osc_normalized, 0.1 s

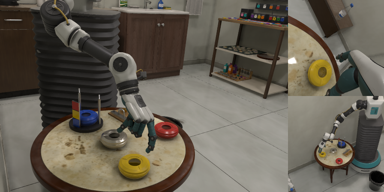R 334 -656 620, -23 -10 -97, 84 -53 -14, 96, tips 15 -12 123, 24 106 124, 6 106 125, -10 40 66, -21 39 60. Base. Camera 374 -1310 1030, -3 92 -38, 100 6 6

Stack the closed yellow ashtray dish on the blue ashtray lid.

[0.008, -0.002, -0.071, 0.000, 0.000, 0.000, -1.00, 0.000, 0.000, 0.000, 0.000, 0.000, 0.000, 0.000, 0.000, 0.000, 0.000, 0.000, 0.000, 0.000, 0.000, 0.000, 0.000, 0.000, 0.000]
